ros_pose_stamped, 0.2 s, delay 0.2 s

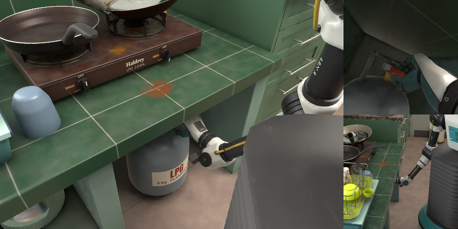R 349 -530 394, 68 -51 -53, 27 -50 82, 35, tips 15 24 124, 21 72 125, 3 76 127, -13 70 122, -27 72 109. Camera 298 182 1041, 6 -76 -64, -100 -10 2
pose: {position: {x: 0.3489, y: -0.5303, z: 0.3943}, orientation: {x: 0.823, y: 0.296, z: 0.269, w: 0.404}}
gripper: {position: 0.0349}
thumb: {thumb_x: 0.0150, thumb_y: 0.0242, thumb_z: 0.1244}
index: {index_x: 0.0212, index_y: 0.0720, index_z: 0.1254}
middle: {middle_x: 0.0034, middle_y: 0.0763, middle_z: 0.1268}
ring: {ring_x: -0.0125, ring_y: 0.0699, ring_z: 0.1219}
little: {little_x: -0.0274, little_y: 0.0723, little_z: 0.1091}

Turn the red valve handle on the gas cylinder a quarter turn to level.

pose: {position: {x: 0.3464, y: -0.5259, z: 0.4042}, orientation: {x: 0.835, y: 0.298, z: 0.262, w: 0.381}}
gripper: {position: 0.0838}
thumb: {thumb_x: 0.0149, thumb_y: -0.0098, thumb_z: 0.1236}
index: {index_x: 0.0202, index_y: 0.1089, index_z: 0.1226}
middle: {middle_x: 0.0011, middle_y: 0.0795, middle_z: 0.1250}
ring: {ring_x: -0.0126, ring_y: 0.1007, ring_z: 0.1230}
little: {little_x: -0.0277, little_y: 0.1023, little_z: 0.1028}
